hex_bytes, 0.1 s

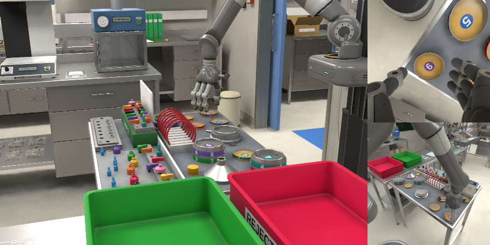R 109 486 1820, -1 100 -1, -65 -2 -76, 96, tips 0 -61 176, 30 58 178, 0 58 178, -30 58 178. Base. Camera 539, 0 30 95, 100 1 0

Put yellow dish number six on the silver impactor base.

7FE80B84E8008008005E7800800800800800800800800800800800800800800800
